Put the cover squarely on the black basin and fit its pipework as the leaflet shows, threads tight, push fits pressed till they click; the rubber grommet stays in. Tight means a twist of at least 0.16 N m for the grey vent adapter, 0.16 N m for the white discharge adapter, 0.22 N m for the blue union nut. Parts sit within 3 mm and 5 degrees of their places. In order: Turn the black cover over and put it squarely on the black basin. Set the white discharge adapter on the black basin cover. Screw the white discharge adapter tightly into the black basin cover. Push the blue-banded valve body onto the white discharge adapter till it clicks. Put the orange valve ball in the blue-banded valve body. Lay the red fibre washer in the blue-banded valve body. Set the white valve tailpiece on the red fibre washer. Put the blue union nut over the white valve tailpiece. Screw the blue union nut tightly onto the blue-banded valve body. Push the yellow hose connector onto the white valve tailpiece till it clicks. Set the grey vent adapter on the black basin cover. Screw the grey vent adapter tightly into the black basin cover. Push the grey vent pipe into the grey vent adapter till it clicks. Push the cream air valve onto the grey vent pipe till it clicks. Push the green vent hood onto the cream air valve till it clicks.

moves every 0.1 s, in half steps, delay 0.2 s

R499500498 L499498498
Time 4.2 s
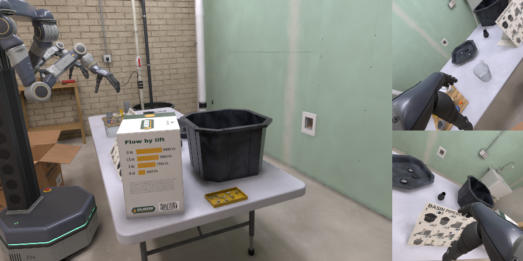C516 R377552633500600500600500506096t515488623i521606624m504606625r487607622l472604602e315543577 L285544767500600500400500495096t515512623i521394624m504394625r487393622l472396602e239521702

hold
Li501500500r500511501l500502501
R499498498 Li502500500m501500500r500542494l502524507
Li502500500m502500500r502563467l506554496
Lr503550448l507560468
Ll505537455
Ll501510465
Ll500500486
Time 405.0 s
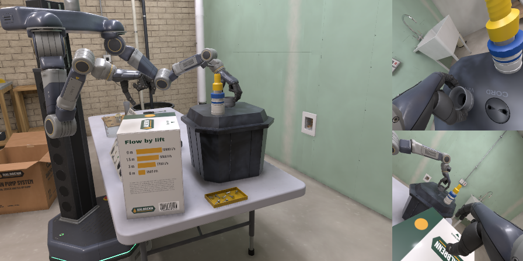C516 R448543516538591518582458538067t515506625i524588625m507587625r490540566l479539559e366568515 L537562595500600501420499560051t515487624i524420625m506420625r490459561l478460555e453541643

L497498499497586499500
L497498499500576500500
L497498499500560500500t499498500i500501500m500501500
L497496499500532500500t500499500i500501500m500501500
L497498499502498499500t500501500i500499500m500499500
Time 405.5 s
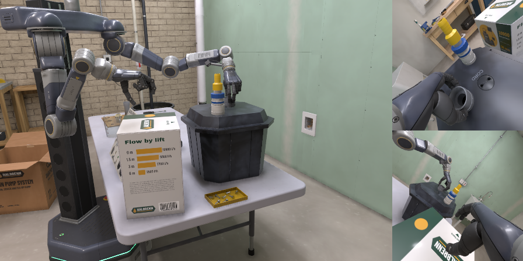C516 R448543516538591517582458538067t515506625i524588625m507587625r490540566l479539559e366568515 L537562595499600500490500599051t516487624i524420625m506420625r490459561l478460555e464524639

L497498502502462499500t500502500i500497500m500497500
L497498502500438500500t500503500i500496500m500496500e462564545
L496498500499426498500
L497500499500412500500r500500501
L499500498500400500500m500499500r500500502l500500502
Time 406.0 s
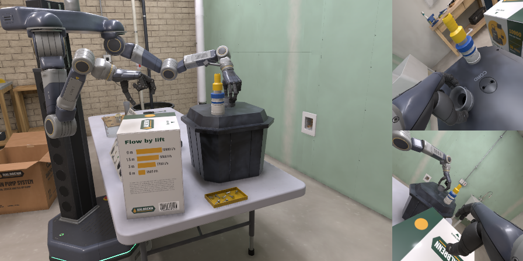C516 R448543516538591518582458538067t515506625i524588625m507587625r490540566l479539559e366568515 L537562595500600500466500594058t515490624i524417625m506417625r490459561l478460555e462528642

L498498497500398500500
L496496498500396500500r500500502
L497498499500394500500r500500502l500500501
L499498498500392500500r500500502l500500501
L499498498500390500500r500500502
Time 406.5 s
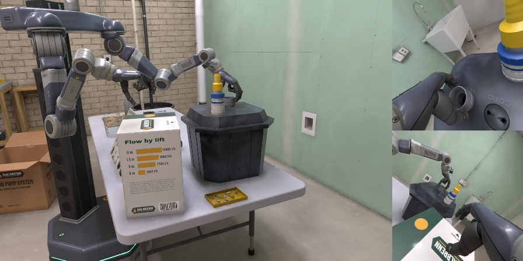C516 R448543516538591518582458538067t515506625i524588625m507587625r490540566l479539559e366568515 L537562595500600500404500527060t515491624i524416625m506416625r490459563l478460557e452541644

L500498500502398499500t500495500i500505500m500504500r500501502l501501502
L497498499503436501500t500488500i500506500m500511500e523474457
hold
Lt499500500i499500500m501500500
Lt500497500i499502500m500502499r500500499l500500499
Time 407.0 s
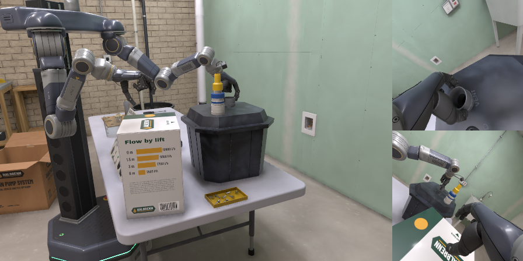C516 R448543516538591518582458538067t515506625i524588625m507587625r490540566l479539559e366568515 L537562594501600500414500449051t515486624i524420625m506420626r490460566l479461560e457538630

Lr500500497l500500497
hold
L498500501500506500500r500500497l500500497
L498500501500546500500
L497500502500588500500
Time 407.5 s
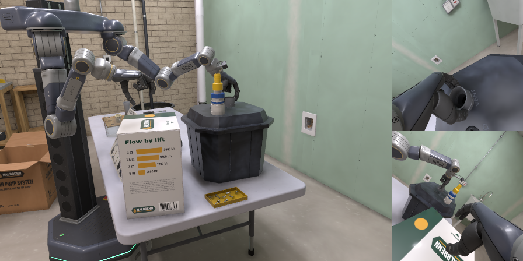C516 R448543516538591518582458538067t515506625i524588625m507587625r490540566l479539559e366568515 L537562594500600500413500450052t516487625i524420625m506420625r490460564l479461557e457538629

L497500502500606500500t499496499r500499498l500499499
L498500501500608500500e488502555
L498500501498606501500
L498498501498606501500
L498498501497606499500
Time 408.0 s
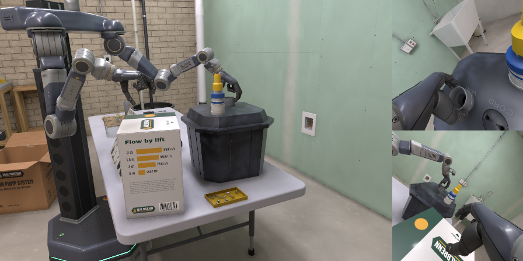C516 R448543516538591518582458538067t515506625i524588625m507587625r490540566l479539559e366568515 L537562595500600501405499532051t516487624i524420625m506420625r490459561l478460555e452541642

L498498501497604499500
L498498501498592501500
L498498501500580500500
L498498501500572500500t498497500i500502500
L497498499498550501500t499498500i500501500m500501500
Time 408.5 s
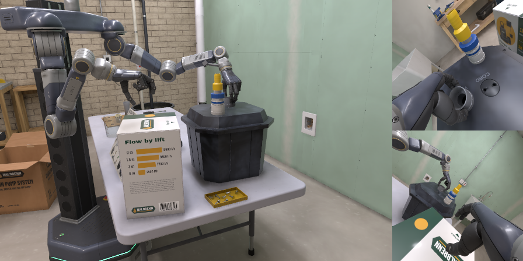C516 R448543516538591517582458538067t515506625i524588625m507587625r490540566l479539559e366568515 L537562595499600500469500595051t516487624i524420625m506420625r490459561l478460555e460530643

Lt500501500i500499500m500499500
L498498501500482500500t500502500i500498500m500498500
L498498501502450499500t500503500i500497500m500497500
L496498500500434500500t500503500i500497500m500497500e460564542
L494498499500420500500
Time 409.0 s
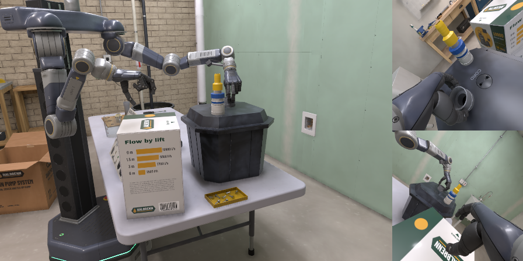C516 R448543516538591518582458538067t515506625i524588625m507587625r490540566l479539559e366568515 L537562595500600500486500599055t516488624i524418625m506418625r490459561l478460555e465521638

L496498498500408500500r500500502l500500501e456566509
L498498497500400500500t499500500m500499500l500500502
L498498497500396500500r500500503
L498498497500394500500l500500502
L499498498500392500500r500500502
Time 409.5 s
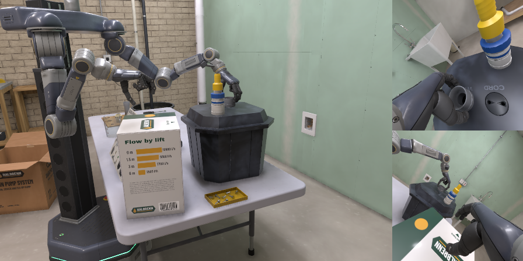C516 R448543516538591518582458538067t515506625i524588625m507587625r490540566l479539559e366568515 L537562595499600500417499556060t516491624i524416625m506416625r490459562l478460556e454539644

L499498498502392499500r500500502l500500501
L499498498502392499500l500500501
L497496499502412499500t500492500i500508500m500508500l501501502
L497496499503454501500t500498500i500501500m500501500
Lt500495500i500502500m500502500r500500499l501501499
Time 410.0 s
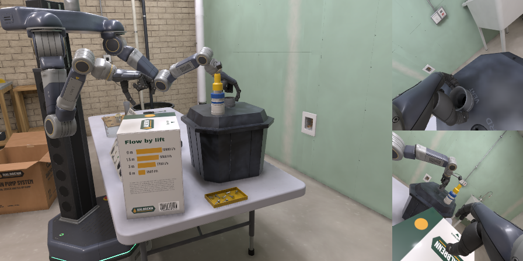C516 R448543516538591518582458538067t515506625i524588625m507587625r490540566l479539559e366568515 L537562594501600499408500460059t515490624i524416625m506416625r490459565l478460558e454541632

Lr500500497l500500497
Lt500495500i500502500m500502500
Li500502500r500500497l500499498
Lt500495500i500503500l500499498
L498500501498520501500m500502500
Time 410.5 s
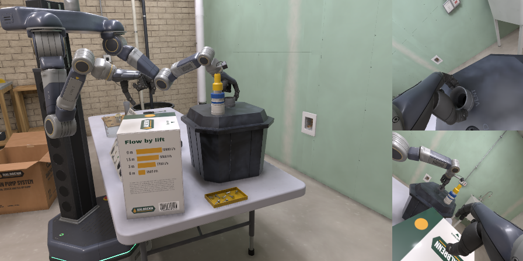C516 R448543516538591518582458538067t515506625i524588625m507587625r490540566l479539559e366568515 L537562595500600500414500449052t515487624i524419625m506419625r490459563l479461557e456539628

L498500501498564501500
L498500501500598500500r499499499e477522564
L498500501500608500500
L498500501500608500500
L498500501497606499500
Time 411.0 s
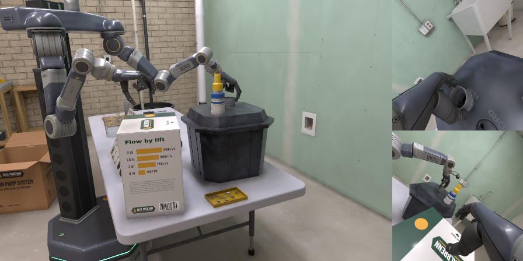C516 R448543516538591518582458538067t515506625i524588625m507587625r490540566l479539559e366568515 L537562595500600500400500500052t515486625i524420625m506420626r490459561l478460555e453542636

L498500501497604499500
L498500501500604500500
L498498501500600500500
L497498499498588501500
L497500499500574500500
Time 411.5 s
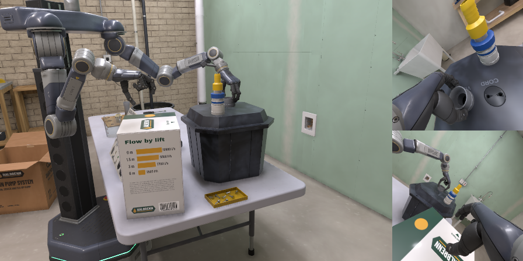C516 R448543516538591517582458538067t515506625i524588625m507587625r490540566l479539559e366568515 L537562595500600501446499584051t515486625i524420625m506420626r490459561l478460555e456536644

L497498499499564498500t500497500i499502500
L496498498499540498500t500499500i500501500m500501500
L497498499500508500500t500501500i500499500m500499500
L497500502500472500500t500501500i500497500m500497500
L497500502502444499500t500503500i500496500m500496500
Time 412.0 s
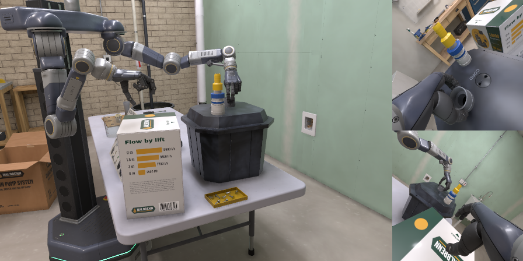C516 R448543516538591518582458538067t515506625i524588625m507587625r490540566l479539559e366568515 L537562595500600500497500600052t516488625i524420625m506420626r490459561l478460555e466520636

L497498499500430500500e460564537
L497498499500416500500m500498500r500500502l500500502
L497500499500404500500r500501503
L496498498500398500500r500501503
L498496497500396500500r500501503l500500502
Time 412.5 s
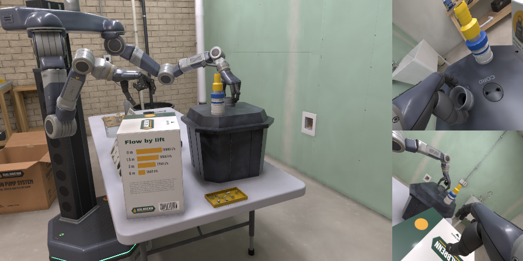C516 R448543517538591518582458538067t515506625i524588625m507587625r490540566l479539559e366568515 L537563595500600500440499580059t515490625i524416625m506416626r490459562l478460556e457534644

L498498497500394500500r500500502
L499498498500392500500r500500502
L499498498502392499500l501501501
L500498500502392499500t499499500i500502500m500502500l501501501e530472436
L498498501502422499500t499491500i500510500m500510500l501501501
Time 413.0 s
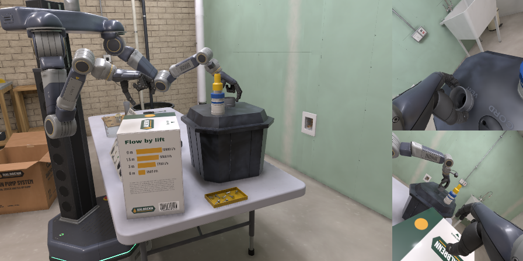C516 R448543516538591517582458538067t515506625i524588625m507587625r490540566l479539559e366568515 L537562595500600499400500492060t516491625i524416625m506416626r490460566l478460558e452543638

L497498499501468502500t500498500i500501500m500501500
Lt500496499i500501499m500502499r500500498l500500498
Lt501496499i499502499m500502499r500500497
Ll501500497
Lt500496500r500500497l501499498
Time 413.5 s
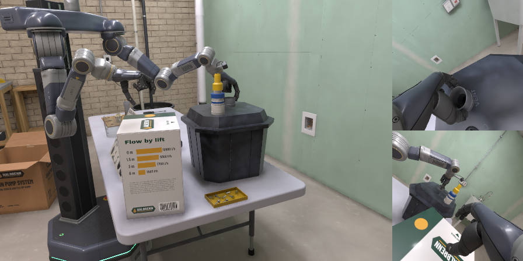C516 R448543516538591518582458538067t515506625i524588625m507587625r490540566l479539559e366568515 L537562595500600500414500449052t515487624i524419625m506419625r490460565l478461558e457538629

Ll500499498
L498498501500532500500r500499498
L498498501500578500500
L497498502500604500500e474520564
L497498502499608498500
L497498499499608498500
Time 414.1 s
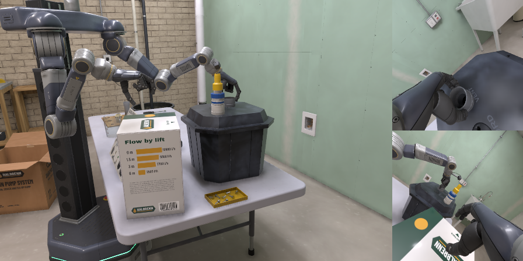C516 R448543516538591518582458538067t515506625i524588625m507587625r490540566l479539559e366568515 L537563595499600500401499486051t515487624i523420625m506420625r490459561l478460555e454541634

L497498499498606501500
L498498501498604501500
L498500501497604499500
L497498499499596498500
L497498499500582500500
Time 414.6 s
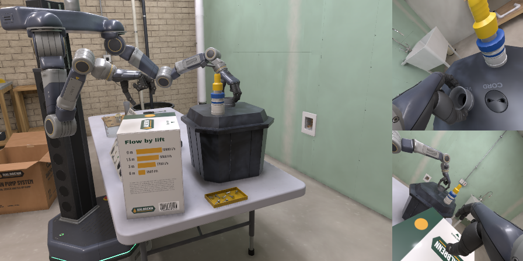C516 R448543516538591518582458538067t515506625i524588625m507587625r490540566l479539559e366568515 L537563595500600500435500576051t515486624i523420625m506420625r490459561l478460555e454538644

L497498499500572500500
L497498499500558500500t499498500i500502500m500501500
L496498500500530500500t500499500i500501500m500501500
L496498500500498500500t500501500i500499500m500499500
L497498502500462500500t500502500i500497500m500497500
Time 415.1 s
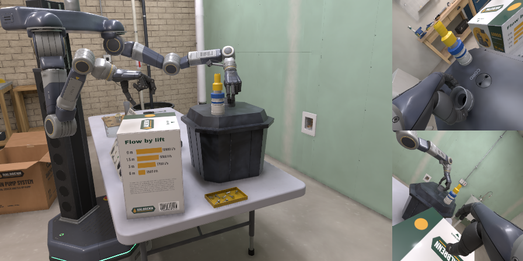C516 R448543516538591518582458538067t515506625i524588625m507587625r490540566l479539559e366568515 L537563595500600500497500600052t515487624i523420625m506420625r490459561l478460555e466521637

L498498501500438500500t500503500i500496500m500496500e463562542
L497498499500426500500
L496498498500414500500r500500502l500500501
L496500498500402500500l500500502e456566497
L497498499500396500500r500500502
